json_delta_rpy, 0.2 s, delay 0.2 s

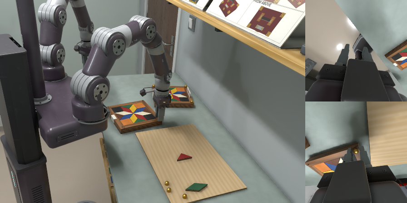R 453 -111 46, 0 0 -100, -34 -94 0, 25. L 325 370 159, 1 0 -100, 30 -95 1, 42. Base. Camera -314 -972 756, 56 67 -48, 79 -61 6

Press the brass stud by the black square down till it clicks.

{"right": {"position": {"x": -0.1, "y": 0.1, "z": 7.9}, "grip": 0.25}}
